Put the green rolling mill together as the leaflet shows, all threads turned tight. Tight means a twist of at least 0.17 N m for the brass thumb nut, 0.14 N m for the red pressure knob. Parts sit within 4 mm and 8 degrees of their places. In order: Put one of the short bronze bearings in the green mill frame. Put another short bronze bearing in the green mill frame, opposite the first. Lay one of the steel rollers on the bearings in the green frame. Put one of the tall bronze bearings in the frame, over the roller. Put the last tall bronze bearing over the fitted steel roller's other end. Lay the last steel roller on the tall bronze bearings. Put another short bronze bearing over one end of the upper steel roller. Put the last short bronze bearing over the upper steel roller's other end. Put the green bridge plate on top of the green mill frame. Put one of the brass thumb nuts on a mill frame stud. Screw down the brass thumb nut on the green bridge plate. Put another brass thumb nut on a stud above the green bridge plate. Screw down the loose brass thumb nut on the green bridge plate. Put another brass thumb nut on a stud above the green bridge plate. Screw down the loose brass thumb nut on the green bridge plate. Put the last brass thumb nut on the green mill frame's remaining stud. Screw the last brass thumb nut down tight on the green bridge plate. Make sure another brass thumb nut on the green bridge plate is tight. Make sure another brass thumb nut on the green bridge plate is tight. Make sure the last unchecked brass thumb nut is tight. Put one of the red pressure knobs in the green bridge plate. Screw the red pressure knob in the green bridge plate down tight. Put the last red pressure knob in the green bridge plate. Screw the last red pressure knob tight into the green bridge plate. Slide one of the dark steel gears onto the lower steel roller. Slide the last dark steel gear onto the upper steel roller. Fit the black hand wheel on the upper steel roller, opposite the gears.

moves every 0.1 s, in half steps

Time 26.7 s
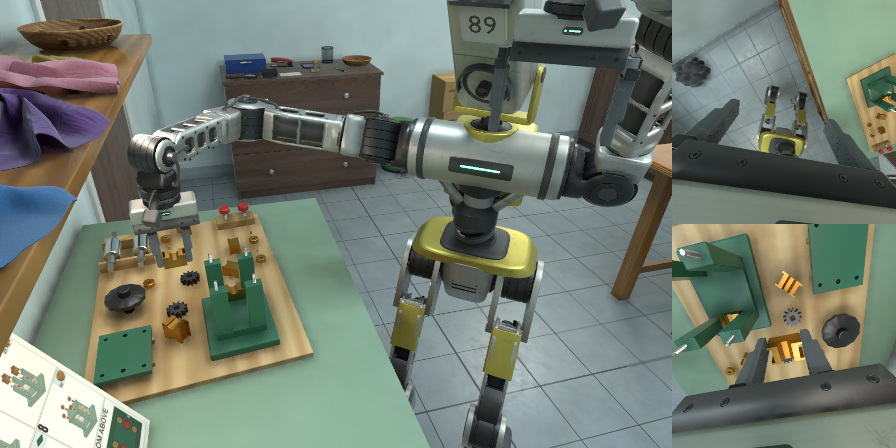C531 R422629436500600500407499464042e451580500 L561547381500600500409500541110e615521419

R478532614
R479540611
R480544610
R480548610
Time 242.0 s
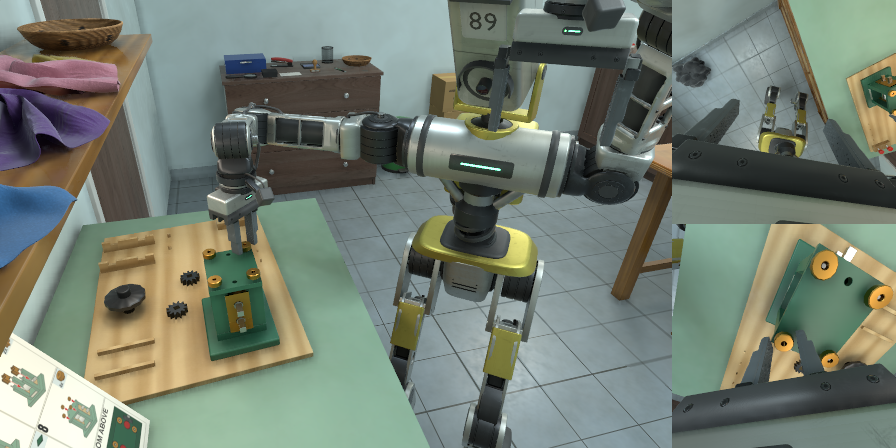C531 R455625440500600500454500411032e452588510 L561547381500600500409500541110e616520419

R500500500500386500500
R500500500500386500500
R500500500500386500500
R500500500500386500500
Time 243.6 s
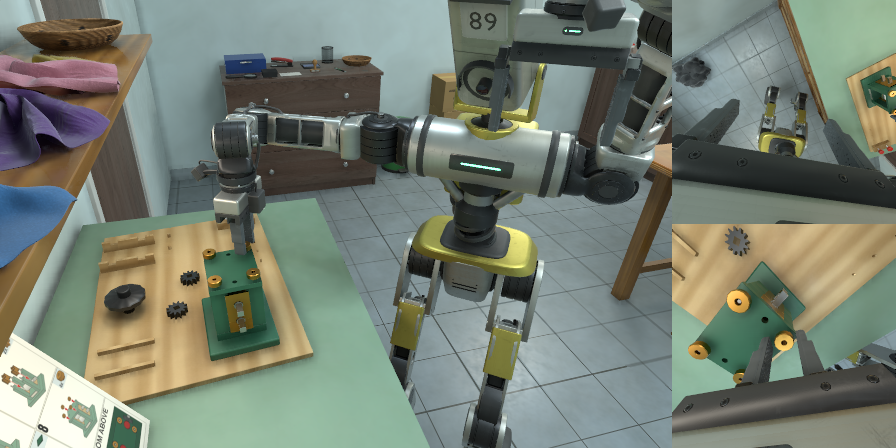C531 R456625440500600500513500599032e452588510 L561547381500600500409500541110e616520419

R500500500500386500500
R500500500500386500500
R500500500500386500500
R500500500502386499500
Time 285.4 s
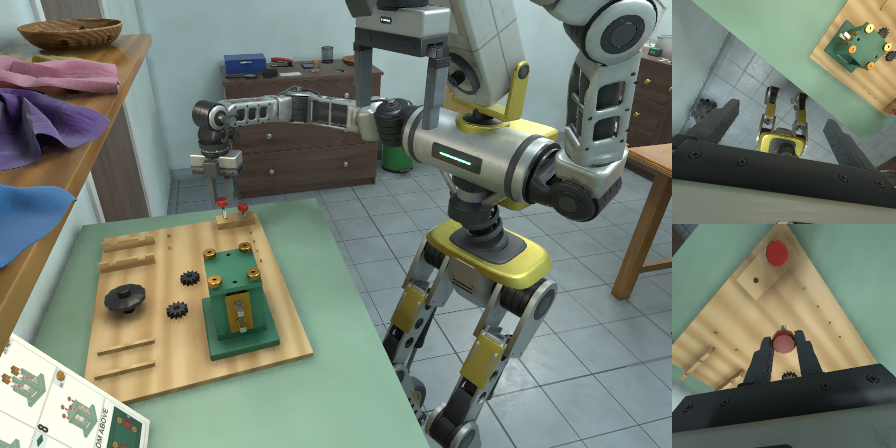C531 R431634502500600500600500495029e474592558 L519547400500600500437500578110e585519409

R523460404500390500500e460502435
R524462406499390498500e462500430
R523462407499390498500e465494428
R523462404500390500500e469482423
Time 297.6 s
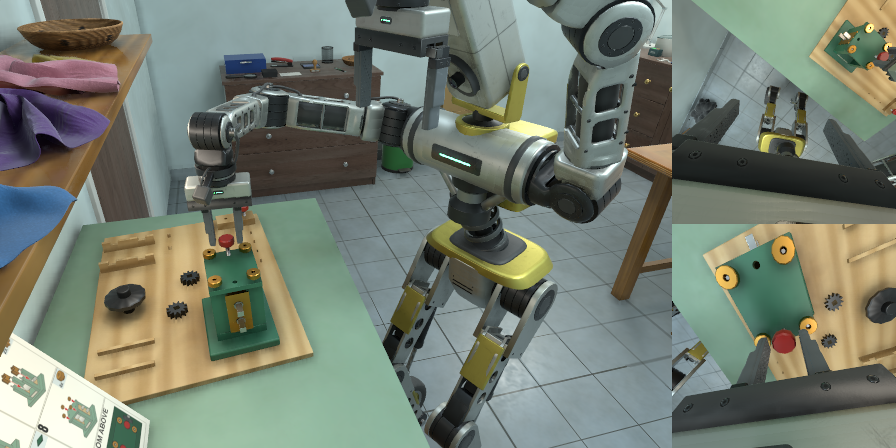C531 R448620438500600500401500483038e462576507 L519547400500600500437500578110e585520409

hold
R500500500500492500500
R500500500500452500500
R500500500500408500500
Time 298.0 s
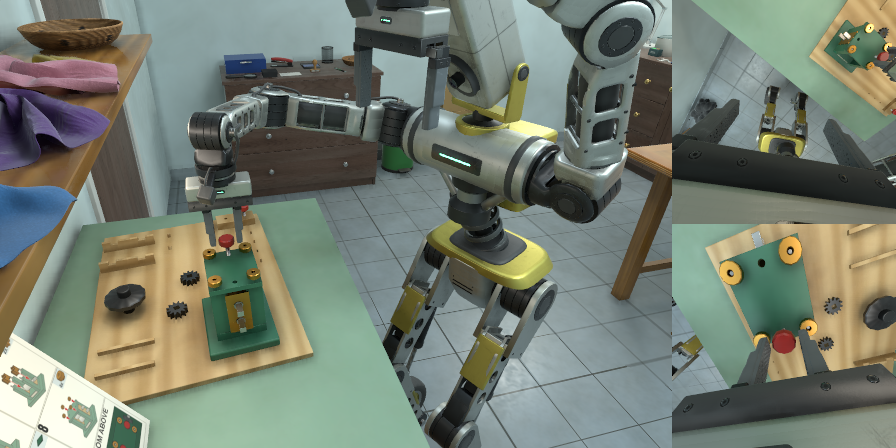C531 R448620438500600500405500467038e462576507 L519547400500600500437500578110e585520409

R500500500500390500500e500498500
R500500500500388500500
R500500500500388500500
R498502501500386500500
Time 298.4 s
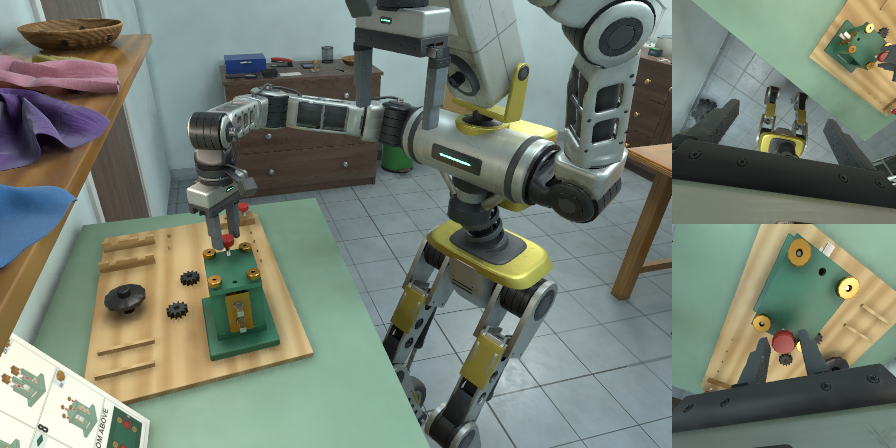C531 R448620438500600500452500412038e462577507 L519547400500600500437500578110e585520409

R500500500500386500500
R500500500500386500500
R500500500500386500500
R500500500500388500500
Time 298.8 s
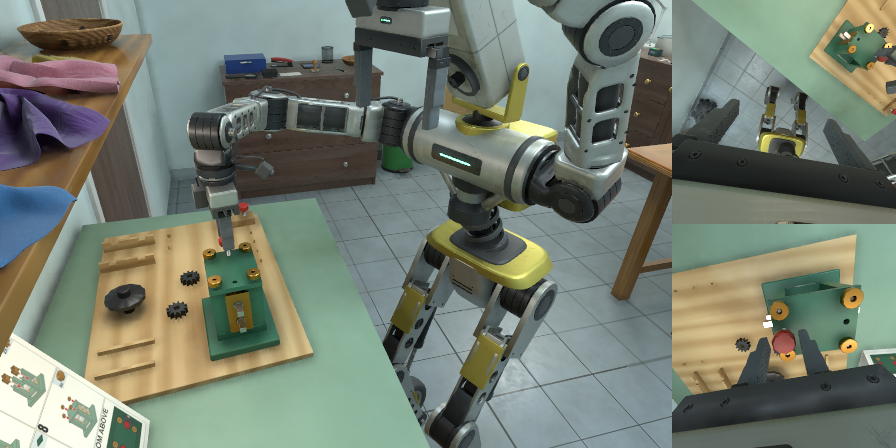C531 R448620438500600500547500412038e462578507 L519547400500600500437500578110e585520409

R500500500500388500500
R500500500500386500500
R500500500500386500500
R500500500500386500500
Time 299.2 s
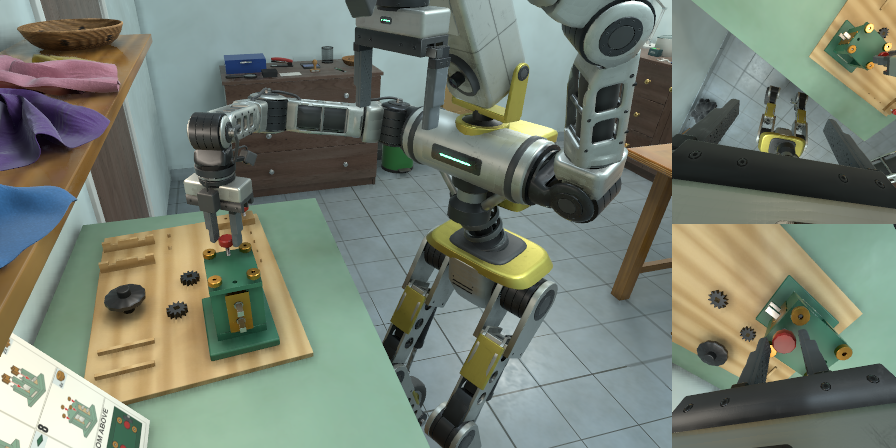C531 R448620438500600500598500479038e462579507 L519547400500600500437500578110e585520409

R500500500500386500500e500498500
R500500500500388500500
R500500500500388500500
R500500500500386500500
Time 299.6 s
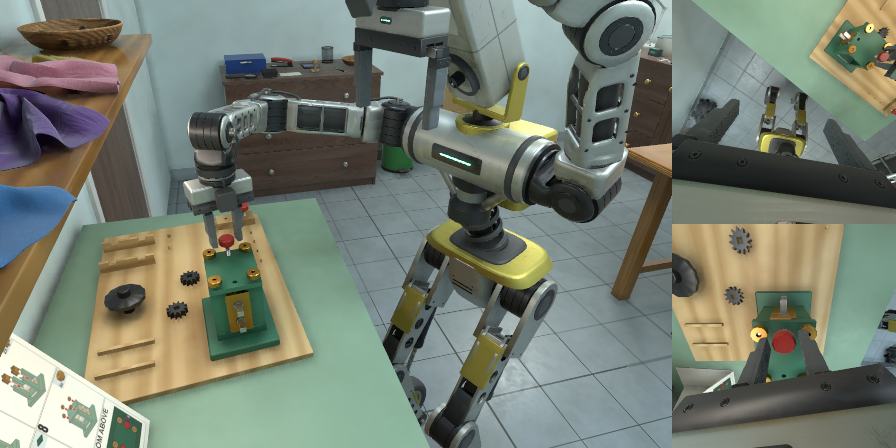C531 R448620438500600500580500561038e462579507 L519547400500600500437500578110e585519409

R500500500500386500500
R500500500500386500500
R500500500500388500500
R500500500502388499500
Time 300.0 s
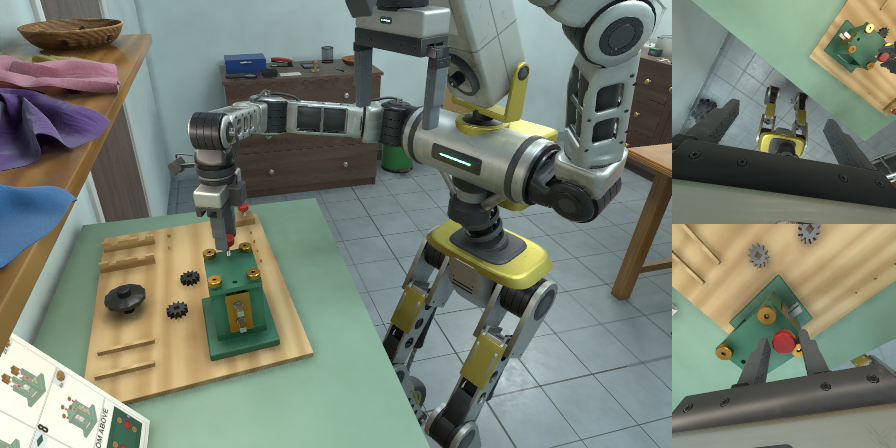C531 R448620438500600500505500600038e462580507 L519547400500600500437500578110e585519409

R500500500502386499500
R500500500500386500500
R500500500500386500500
R500500500500394500462
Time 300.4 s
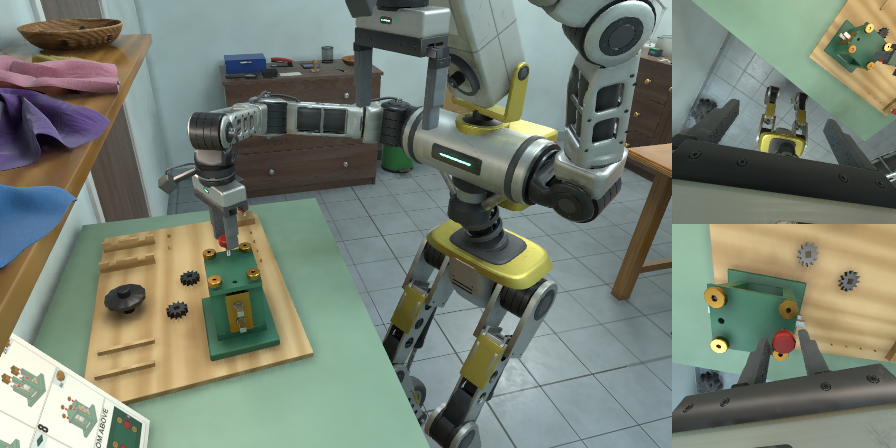C531 R448620438500600500434500575038e462581507 L519547400500600500437500578110e585519409

R500500500500436500500
R500500500500478500500
hold
R500500500500508500500e501492502
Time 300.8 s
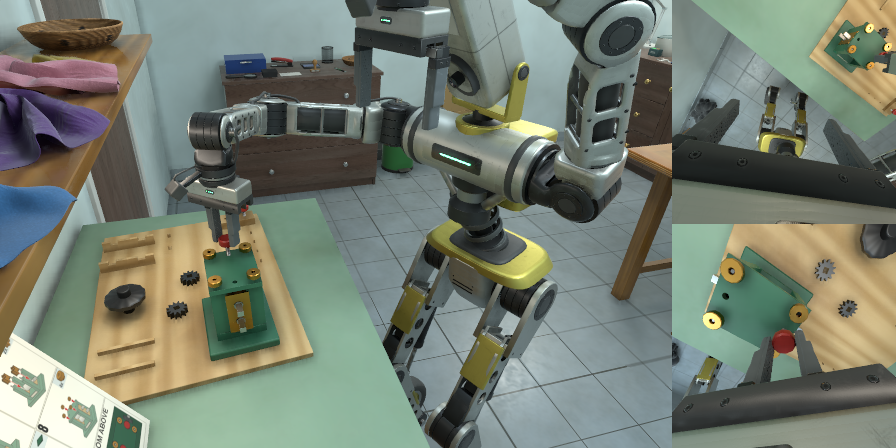C531 R448620438500600500410500544029e461581507 L519547400500600500437500578110e585519409

R500500500500550500500
R500500500500592500500
R500500500500610500500
R500500500500612500500
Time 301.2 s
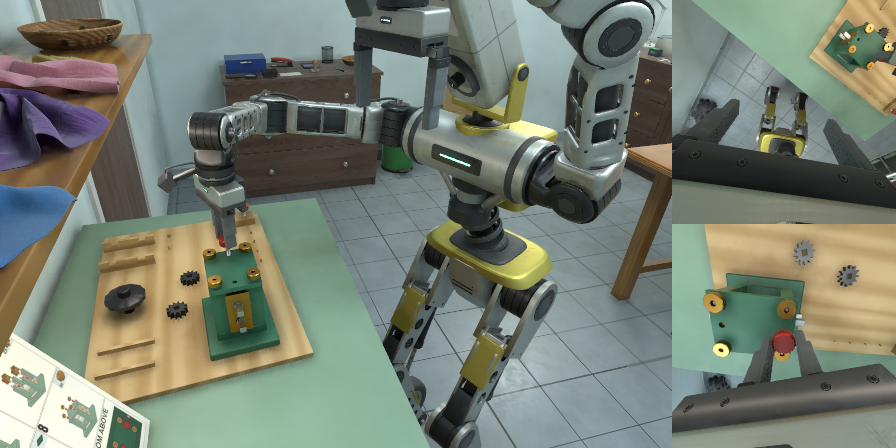C531 R448620438500600500449500586029e462580507 L519547400500600500437500578110e585520409

R500500500500612500500
R500500500500614500500
R500500500500614500500
R500500500500614500500
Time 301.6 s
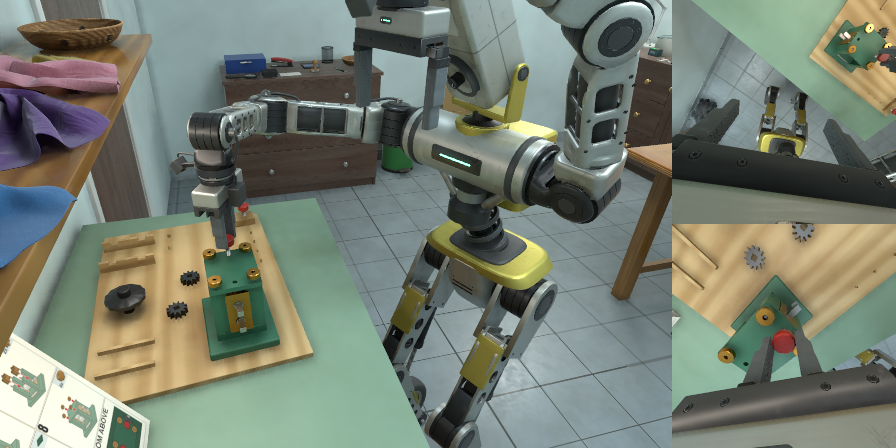C531 R448620438500600500533500595029e462580507 L519547400500600500437500578110e585520409

R500500500500614500500
R500500500500612500500e501488502
R500500500500612500500
R500500500500614500500
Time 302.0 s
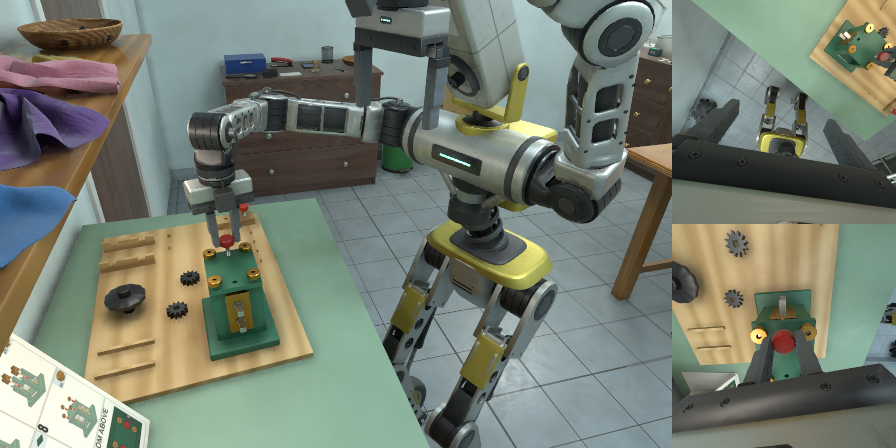C531 R448620438500600500593500537029e462579507 L519547400500600500437500578110e585520409

R500500500500614500500
R500500500500614500500
R500500500500614500500
R500500500500612500500
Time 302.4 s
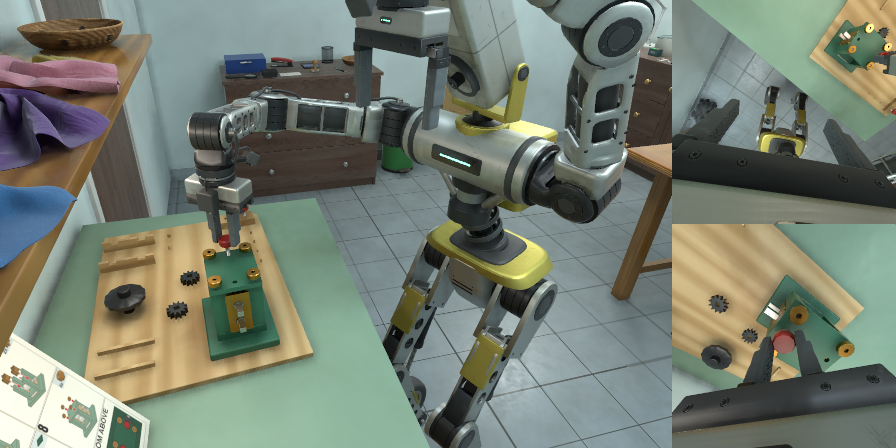C531 R448620438500600500592500462029e462578507 L519547400500600500437500578110e585520409

R500500500500612500500
R500500500500614500500
R500500500500614500500
R500500500500614500500
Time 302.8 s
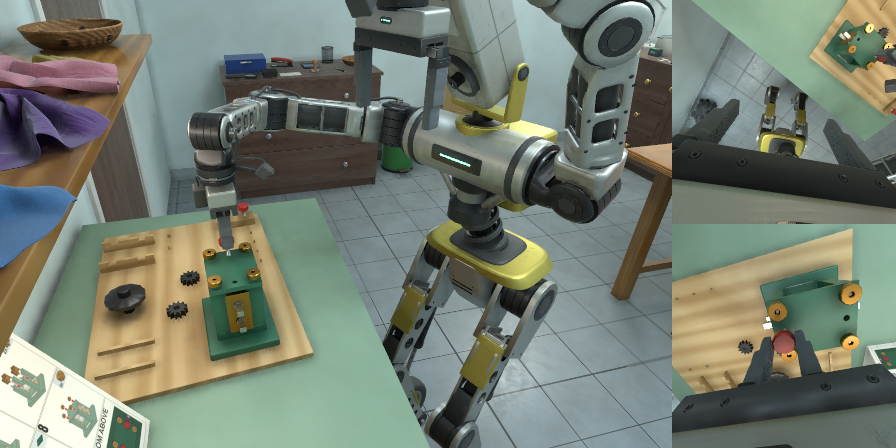C531 R448620438500600500520500402029e462578507 L519547400500600500437500578110e585520409

R500500500500614500500
R500500500500612500500e501490497
R500500500500612500500
R500500500500614500500
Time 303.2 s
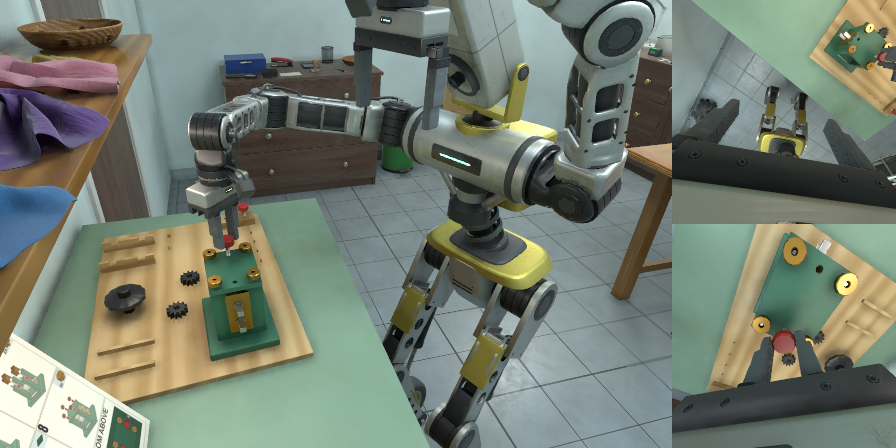C531 R448620438500600500448500415029e462577508 L519547400500600500437500578110e585520409

R500500500500614500500
R500500500500606500500
R500500500500564500500
R500500500500522500500
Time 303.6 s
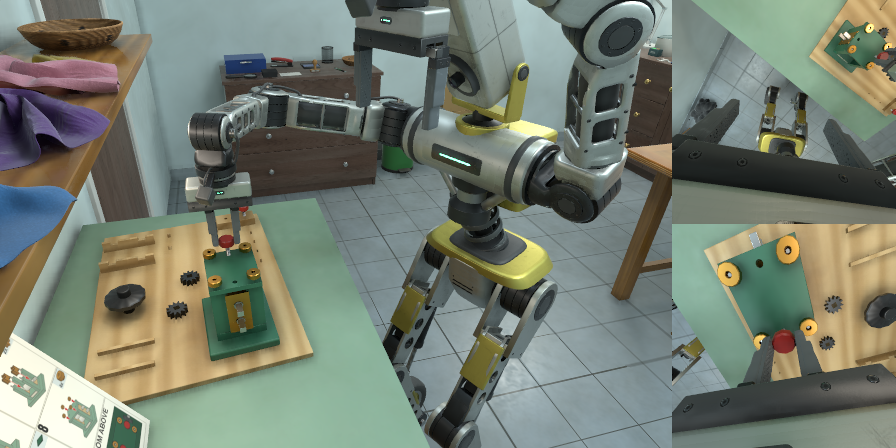C531 R448620438500600500402500480029e462576508 L519547400500600500437500578110e585520409

hold
hold
R500500500500500500510
hold
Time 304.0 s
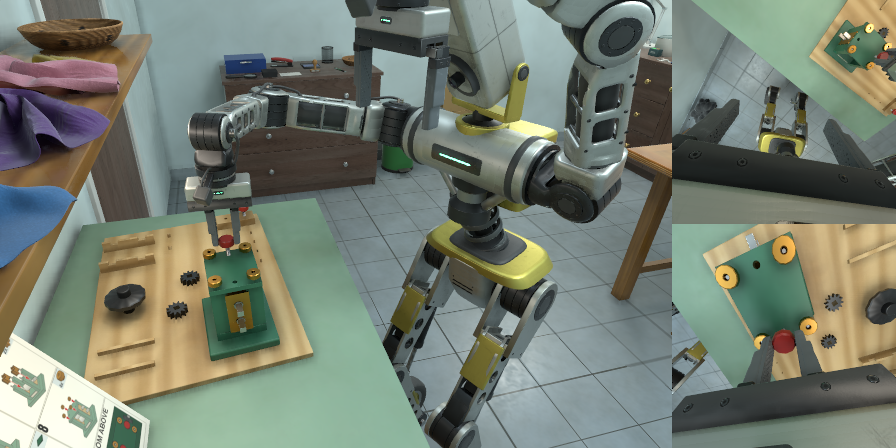C531 R448620438500600500402500482029e462576507 L519547400500600500437500578110e585520409

hold
hold
R500500500500492500500
R500500500500452500500
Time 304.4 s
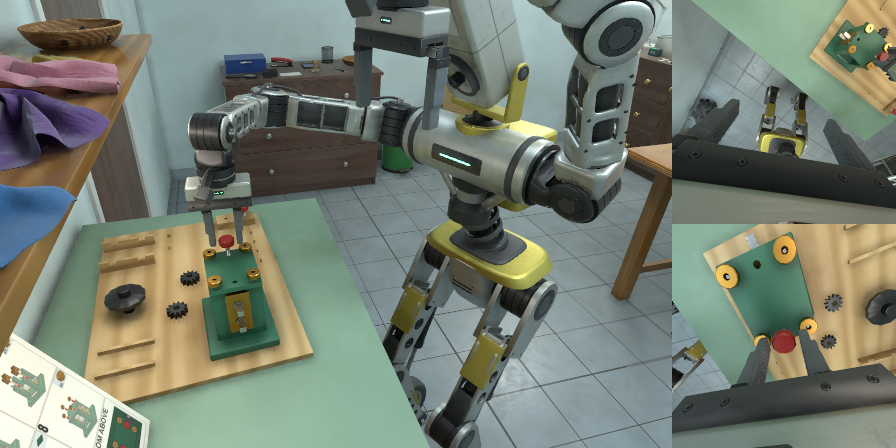C531 R448620438500600500402500480039e462576507 L519547400500600500437500578110e585520409

R500500500500408500500
R500500500500390500500
R500500500500388500500
R498500501500386500500
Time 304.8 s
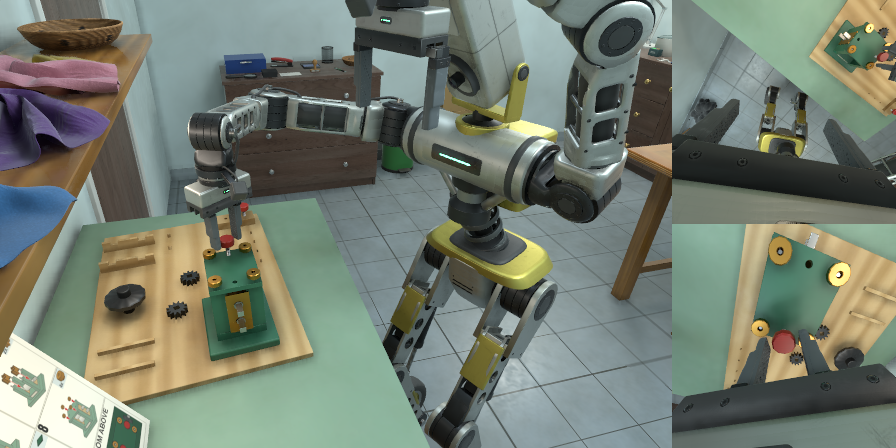C531 R448620438500600500435500424039e462577507 L519547400500600500437500578110e585520409

R500500500500386500500e500500500
R500500500500386500500
R500500500500386500500
R500500500500388500500
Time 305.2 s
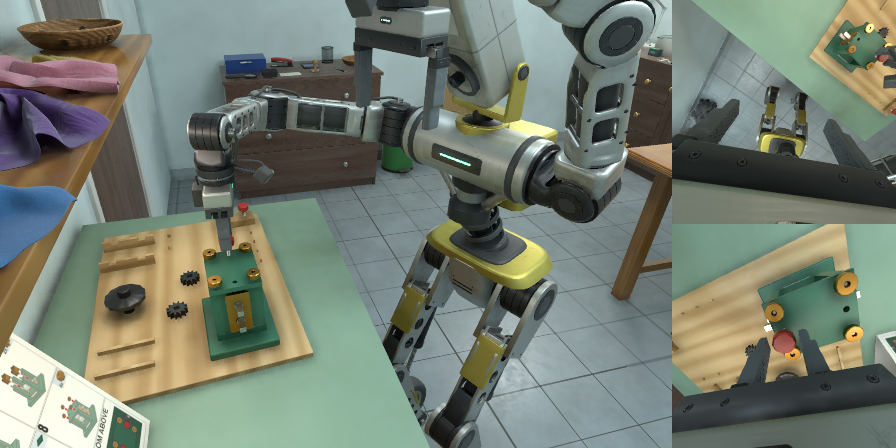C531 R448620438500600500528500404039e462578507 L519547400500600500437500578110e585520409

R500500500500388500500
R500500500500386500500
R500500500500386500500
R500500500500386500500
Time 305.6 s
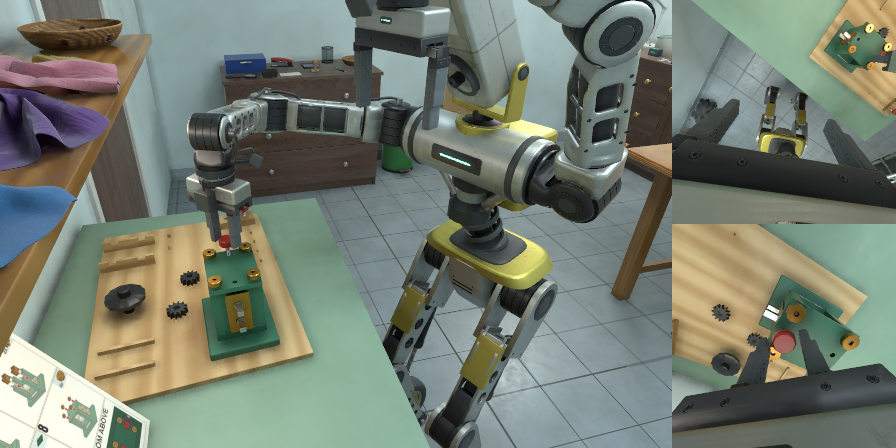C531 R448620438500600500591500459039e462579507 L519547400500600500437500578110e585520409

R500500500500386500500
R500500500500388500500e501494502
R500500500500388500500
R500500500500386500500
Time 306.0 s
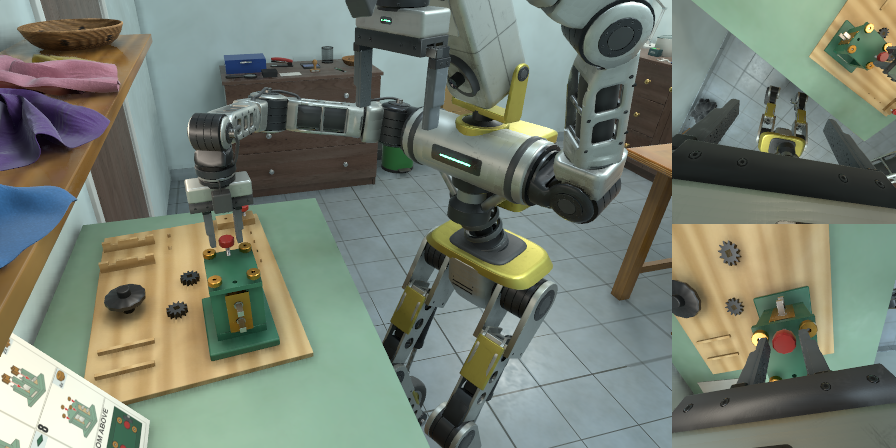C531 R448620438500600500590500543039e462579507 L519547400500600500437500578110e585520409

R500500500500386500500
R500500500500388500500
R500500500500388500500
R500500500500386500500
